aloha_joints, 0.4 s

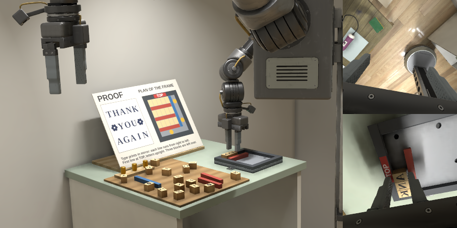R joints 72 79 -119 107 -44 -16 -125, 299 -533 55, 1 0 -100, -84 54 -1, 31. L joints -27 135 24 104 -68 34 131, 462 469 456, 0 0 -100, 0 -100 0, 110. Torso joints 906. Camera -31 1496 621, 26 -94 -21, -97 -26 -4
[-0.476, 2.348, 0.419, 1.816, -1.189, 0.601, 2.286, 1.00, 1.250, 1.378, -2.085, 1.860, -0.768, -0.278, -2.189, 0.28, 0.906]

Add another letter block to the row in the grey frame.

[-0.480, 2.350, 0.419, 1.811, -1.188, 0.603, 2.284, 1.00, 1.295, 1.301, -2.030, 2.027, -0.918, -0.371, -1.707, 0.34, 0.906]
